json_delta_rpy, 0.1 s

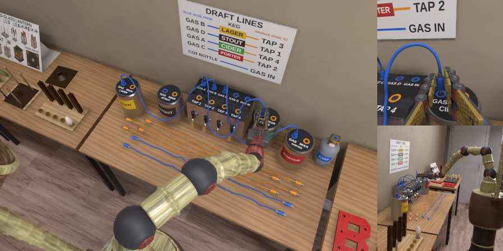R 833 -220 1044, 98 13 -13, 13 -99 1, 17. Base. Camera -8 -294 2242, 46 26 -85, 41 -91 -6

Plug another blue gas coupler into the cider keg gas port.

{"arm": {"position": {"x": 7.5, "y": 1.0, "z": -1.1}, "grip": 0.00}}
